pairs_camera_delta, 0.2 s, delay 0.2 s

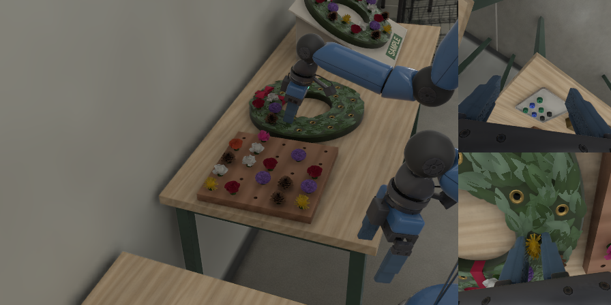R 175 -105 1553, -17 75 64, -36 56 -75, 22. L 261 182 969, -23 80 55, 8 58 -81, 94. Base. Camera 1618, -7 -81 -58

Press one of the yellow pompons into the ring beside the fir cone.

R: position x=+0 y=+4 z=+3 rotation rx=-0.1 ry=+0.1 rz=-0.1 grip=+11 | L: position x=-1 y=+0 z=+1 rotation rx=-0.1 ry=+0.0 rz=-0.1 | base forward=+0 left=+0 turn_left=+0.0
